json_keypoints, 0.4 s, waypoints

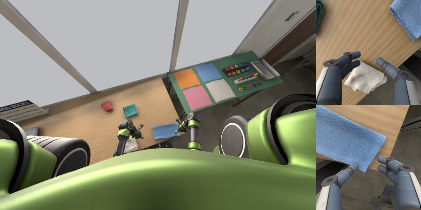R 256 -210 862, 3 6 -100, 53 -85 -3, 42, tips 0 -30 145, 12 29 147, -12 29 146. L 249 151 886, 14 3 -99, -71 -70 -12, 36, tips 0 27 145, 12 -26 146, -12 -26 146. Base. Head -5 66. Camera 90 -5 1821, 41 -4 -91, -9 -100 0
{"right": {"points": [253.0, -216.9, 981.3, 239.7, -183.7, 862.6, 272.7, -236.3, 860.5], "thumb": [0.0, -30.3, 145.3], "index": [11.5, 29.0, 146.9], "middle": [-11.5, 28.8, 146.4]}, "left": {"points": [232.1, 147.6, 1004.6, 229.3, 131.3, 882.5, 268.7, 170.3, 889.1], "thumb": [0.0, 27.0, 145.5], "index": [11.5, -25.9, 146.3], "middle": [-11.5, -26.0, 146.4]}, "base": [0.0, 0.0, 0.000], "head": [-0.087, 1.150]}

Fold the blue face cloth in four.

{"right": {"points": [265.8, -217.0, 969.1, 259.3, -176.7, 852.0, 273.8, -237.1, 847.1], "thumb": [0.0, -30.4, 145.3], "index": [11.5, 29.1, 146.9], "middle": [-11.5, 29.0, 146.4]}, "left": {"points": [256.7, 214.7, 1004.3, 258.5, 196.5, 882.5, 291.5, 241.1, 889.1], "thumb": [0.0, 28.2, 145.5], "index": [11.5, -26.6, 146.4], "middle": [-11.5, -26.8, 146.5]}, "base": [0.2, -0.3, 0.000], "head": [-0.086, 1.150]}
